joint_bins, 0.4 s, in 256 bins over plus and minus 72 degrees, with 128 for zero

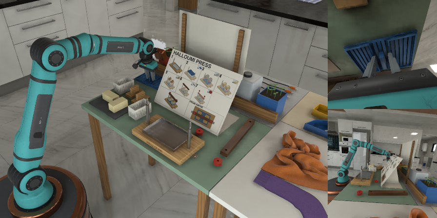R joints -21 20 89 1 60 -5, 832 296 31, 19 9 -98, -43 90 0, 32. Camera 242 -1135 913, 35 73 -59, 90 -43 0

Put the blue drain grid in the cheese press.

128 128 128 128 128 128 0
